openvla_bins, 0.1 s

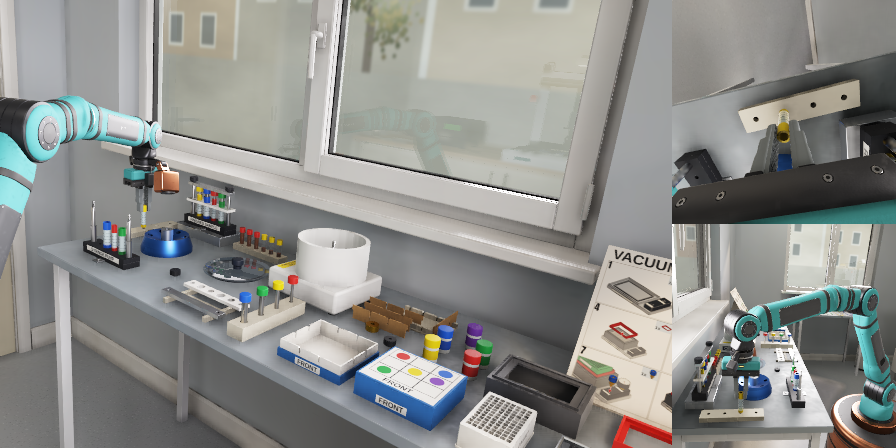R -592 -52 1682, -10 96 26, 59 -15 79, 15. Camera 533, 10 -96 -26

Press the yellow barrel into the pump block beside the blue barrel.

129 117 123 128 128 128 0
